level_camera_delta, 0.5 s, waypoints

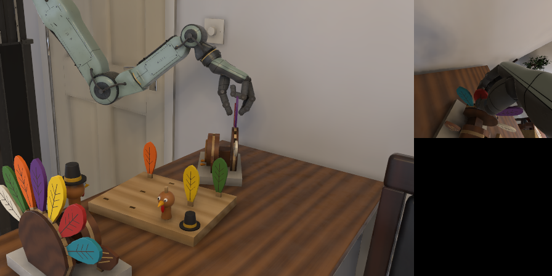R 103 305 1212, 7 97 -24, 99 -9 -8, 18, tips 20 37 148, 31 74 150, 8 74 149, -14 51 73. Camera 477, 1 32 95, 100 -4 0

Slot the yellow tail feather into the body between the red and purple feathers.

R500463513500502500510t500497500i500505500m500506500r501498506
